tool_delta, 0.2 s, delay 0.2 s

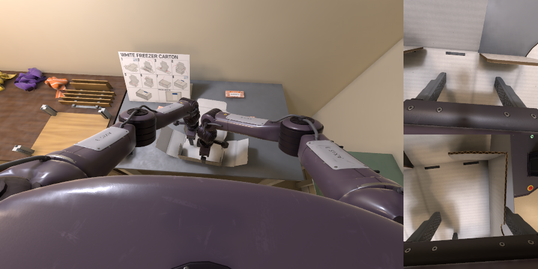R 22 769 291, -1 100 -1, -20 -1 -98, 110. L -49 822 406, 0 100 0, 20 0 98, 88. Base. Camera 837, 0 89 45, 100 0 0

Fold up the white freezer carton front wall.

R501496550498500500494 L500496510500500501501 B500500500
